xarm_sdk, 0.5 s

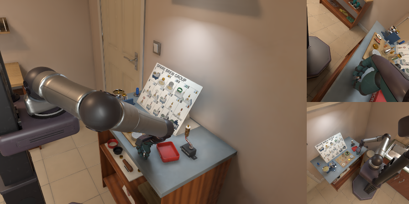R 387 -171 16, 0 -5 -100, -4 100 -5, 11, tips 14 33 124, 23 57 125, 6 61 125, -10 43 57, -22 41 51. Base. Camera -29 -757 713, 53 69 -49, 81 -58 6
arm.set_servo_cartesian([386.6, -170.9, 15.8, -176.9, -0.2, -177.9])
arm.set_gripper_position(98)
arm.move_thumb(14.4, 32.8, 123.7)
arm.move_index(23.0, 57.2, 124.8)
arm.move_middle(5.8, 60.7, 125.2)
arm.move_ring(-9.7, 42.7, 56.6)
arm.move_little(-22.1, 41.4, 51.2)
base.move(0.0, 0.0, 0.0)

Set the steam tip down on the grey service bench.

arm.set_servo_cartesian([386.8, -171.0, 16.0, -176.9, -0.2, -177.9])
arm.set_gripper_position(227)
arm.move_thumb(14.3, 23.6, 124.0)
arm.move_index(23.3, 68.6, 124.9)
arm.move_middle(5.8, 70.4, 125.6)
arm.move_ring(-9.7, 41.7, 57.6)
arm.move_little(-22.1, 40.4, 52.3)
base.move(-0.1, 0.0, 0.0)
